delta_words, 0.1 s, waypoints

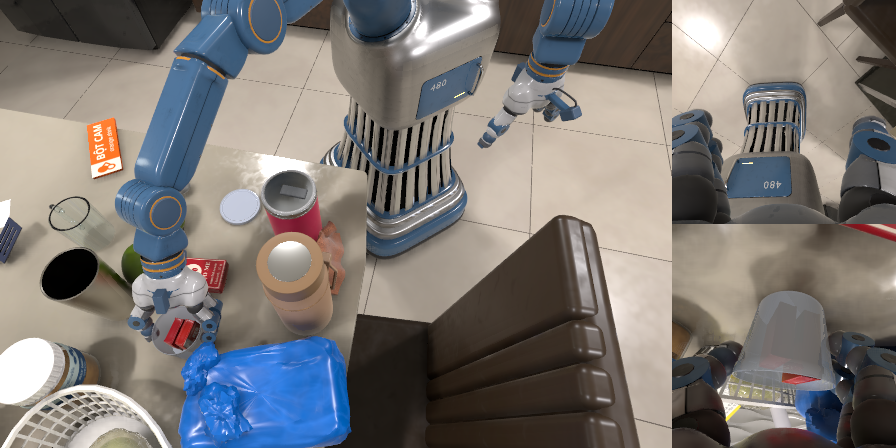R -283 629 165, -4 83 -56, 99 9 6, 68, tips 0 -45 116, 15 45 117, -15 45 117. L 315 554 521, 0 100 0, -87 0 -50, 115, tips 0 72 116, 15 -71 117, -15 -71 117. Camera 682, -4 87 49, 100 4 0

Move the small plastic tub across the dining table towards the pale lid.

R left 1 up 29 tipaway 1 close 15t500510498i500491499m500491499 L near 1
